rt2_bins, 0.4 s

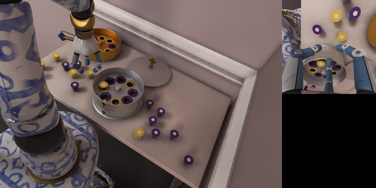R 375 130 116, 1 -1 -100, 97 -25 1, 42, tips 0 -29 147, 25 15 147, -25 14 147. Base. Camera -44 -277 664, 60 23 -77, 51 -85 14

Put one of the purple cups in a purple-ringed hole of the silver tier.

0 135 199 105 128 128 117 178 128 128 128 128 128 128 128 128 128 128 128 128
